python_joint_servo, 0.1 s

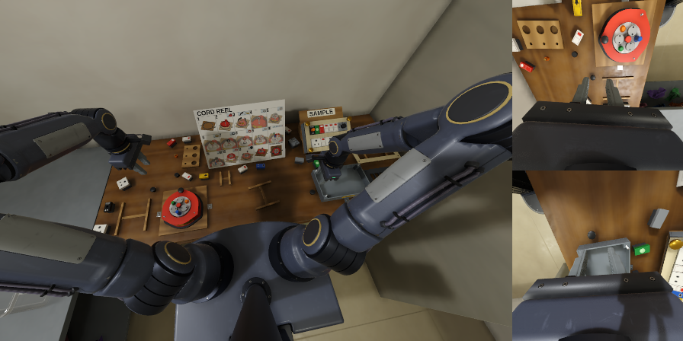R joints 32 20 8 125 -40 33 -76, 330 -340 938, 0 0 -100, 100 -9 0, 38. L joints 39 20 31 102 -34 62 -91, 425 343 1049, 0 0 -100, -99 14 0, 31. Torso joints 592. Base. Camera 38 -11 1589, 49 -8 -87, -16 -99 0
right.servo_j([0.550, 0.345, 0.134, 2.177, -0.694, 0.584, -1.329])
right.gripper.move(0.038)
left.servo_j([0.680, 0.344, 0.547, 1.773, -0.593, 1.088, -1.592])
left.gripper.move(0.031)
torso.move(0.592)
base.move(0.000, 0.000, 0.000)

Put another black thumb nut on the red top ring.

right.servo_j([0.553, 0.379, 0.118, 2.201, -0.757, 0.534, -1.351])
left.servo_j([0.665, 0.321, 0.524, 1.720, -0.561, 1.139, -1.482])
